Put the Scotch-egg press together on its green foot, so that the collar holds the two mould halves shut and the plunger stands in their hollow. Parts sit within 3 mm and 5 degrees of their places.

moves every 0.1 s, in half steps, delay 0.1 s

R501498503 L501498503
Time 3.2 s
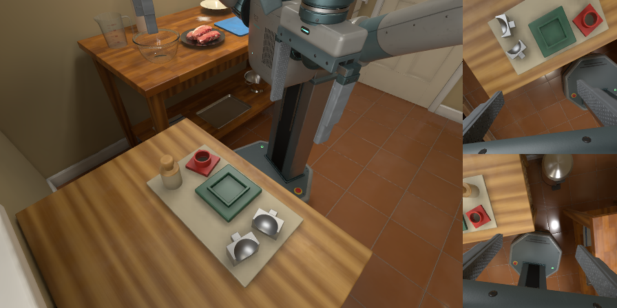C548 R446560421500600500456500590128e440508505 L533574339500600500455500590128e617522344

L500502500500506500500
L497506497500516500500
L492520487500528500500
L484532476500538500500
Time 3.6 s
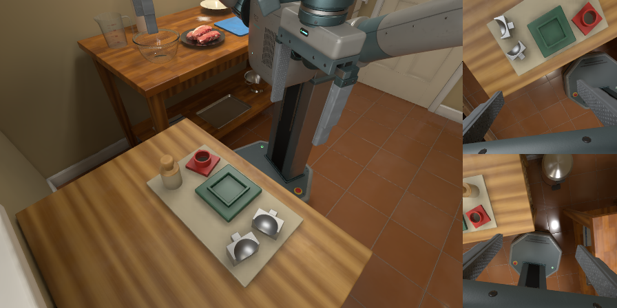C548 R446560421500600500455500590128e440508504 L533574338500600500460500592128e616522344

L477548466500546500500
L471558458500550500500
L471562453499550502500
L469564453499550502500
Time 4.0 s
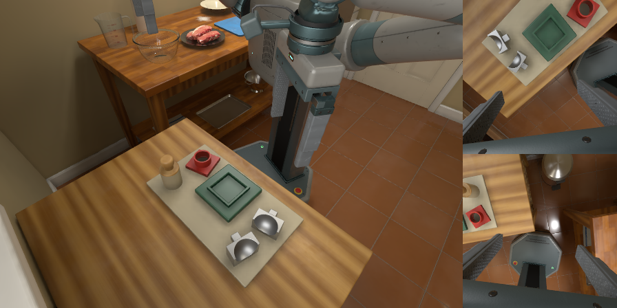C548 R446560421500600500455500590128e440508504 L529583332501600501485499599128e613528338

L469564453497550501500
L469564453498550499460
L469566453498550499500
L469566451499550502500
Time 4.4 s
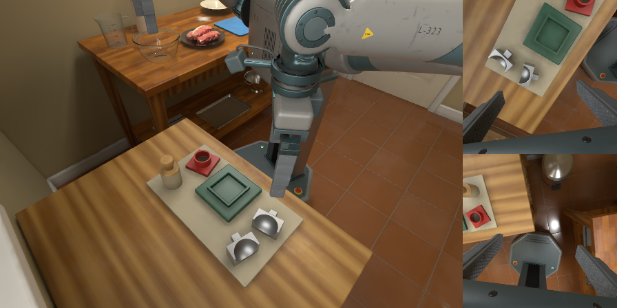C548 R446560421500600500455500590128e440508504 L524594324501600501514499599111e608535332

L469566451499550502500
L469564451499550502500
L469564453497550501500
L469564453497550501500
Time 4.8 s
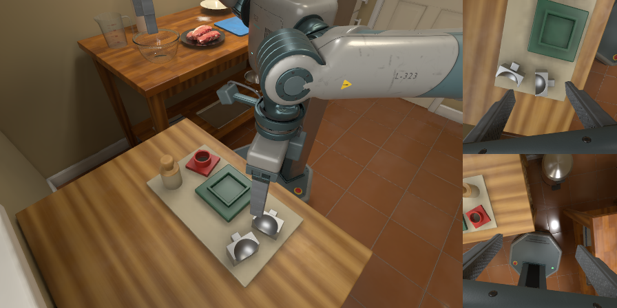C548 R446560421500600500456500590128e440508505 L519605315501600501541499591088e603539329

L469564453497550501500
L469564451499550502500
L471562453499550502500
L472558456499550502500
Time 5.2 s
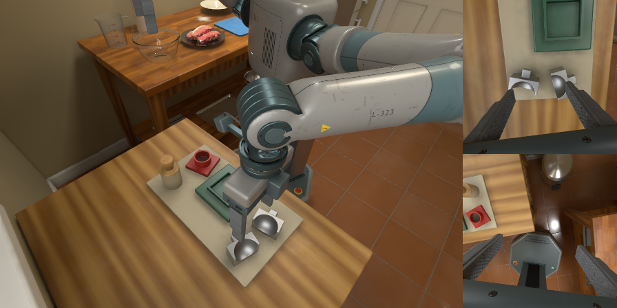C548 R446560421500600500456500590128e440508505 L513616307500600501566499575088e597541326

L477546466497546501500
L484532476497540501500
L492518487497528501500
L497508495
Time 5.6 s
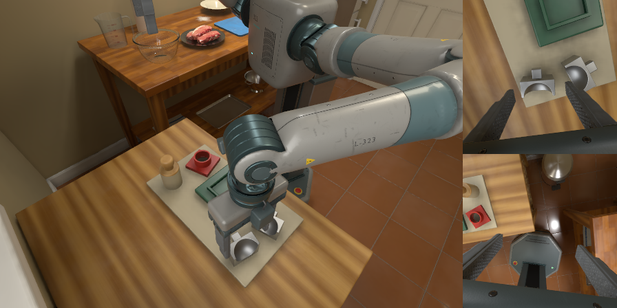C548 R446560421500600500455500590128e440508505 L510624301500600500583500556088e591543324

L498500499500506500500
L499498502
hold
hold
